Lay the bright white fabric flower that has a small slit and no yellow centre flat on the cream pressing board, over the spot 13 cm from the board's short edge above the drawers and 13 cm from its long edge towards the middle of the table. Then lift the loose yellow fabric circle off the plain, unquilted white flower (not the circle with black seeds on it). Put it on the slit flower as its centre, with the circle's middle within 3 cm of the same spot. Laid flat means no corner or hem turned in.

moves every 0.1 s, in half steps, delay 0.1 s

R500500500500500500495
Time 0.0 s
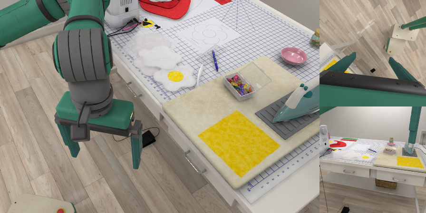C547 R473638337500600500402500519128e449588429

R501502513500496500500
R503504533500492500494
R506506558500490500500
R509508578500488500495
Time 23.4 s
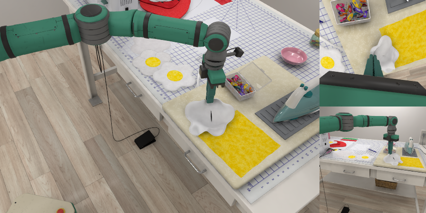C547 R551700442506600501514500401002e450629453

R501530543
R503522537
R502516530
R500510523
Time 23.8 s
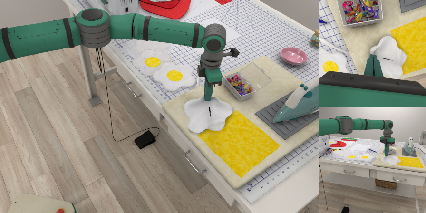C547 R551706451507600501514500401002e450632454

R500506513
R500502504
hold
hold
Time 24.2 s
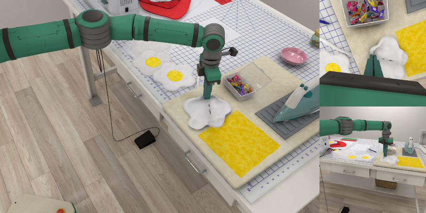C547 R551707453507600501514500401002e450632454

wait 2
R499502502
R499506504
R500510504
R501510503
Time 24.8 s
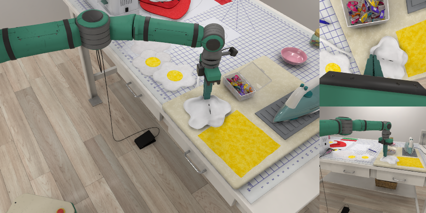C547 R551708454507600501514500401002e450633454

R500510500
R500512500
R500512500
R500500500
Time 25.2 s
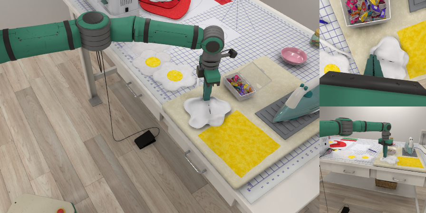C547 R551710454507600501514500401002e450634454

hold
hold
hold
hold
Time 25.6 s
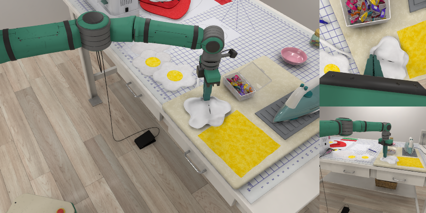C547 R551710454507600501514500401002e450634454

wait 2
R499502502500500500516
R499502508
R497502514500500500525
R497502518
R497502518
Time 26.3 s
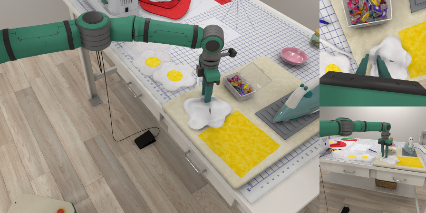C547 R551710456507600501514500401034e449634455

hold
R498502506
hold
hold
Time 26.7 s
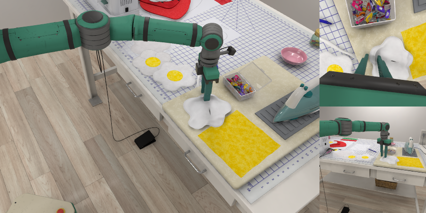C547 R551710457507600501514500401034e449634456

hold
R498484506
R491466512501500503500
R479454527
R466452541499500502500
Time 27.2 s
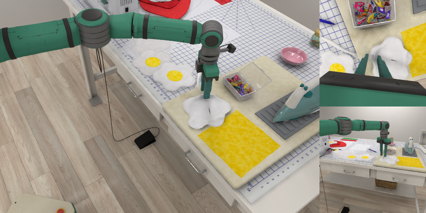C547 R550705459506600501514500401034e448630459

R453458557499500504500
R447468563
R442484570499500504500
R441496572499500504500
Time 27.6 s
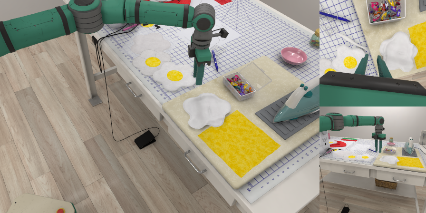C547 R539697472504600501514501401034e438626475

R442510570499500504500
R443522568499500504500
R450536560499500504500
R460544549
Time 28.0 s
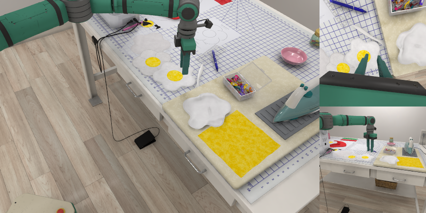C547 R526700487502600500514500401034e427628488

R473548533499500504500
R483544517
R493534508
R496522505
